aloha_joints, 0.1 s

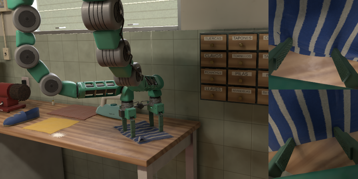R joints -18 25 13 40 152 94 16, 533 -62 13, 0 0 -100, 45 90 0, 95. L joints -30 -6 26 67 147 105 151, 387 9 13, 0 0 -100, -44 -90 0, 95. Torso joints 513. Base. Camera -844 -1056 579, 76 62 -20, 63 -78 -5
[-0.530, -0.104, 0.447, 1.170, 2.568, 1.825, 2.637, 0.91, -0.316, 0.436, 0.235, 0.705, 2.647, 1.644, 0.284, 0.91, 0.513, 0.000, 0.000, 0.000]

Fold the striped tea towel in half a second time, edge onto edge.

[-0.529, -0.104, 0.438, 1.165, 2.578, 1.805, 2.646, 0.82, -0.317, 0.438, 0.225, 0.699, 2.654, 1.627, 0.292, 0.82, 0.512, 0.000, 0.000, 0.000]
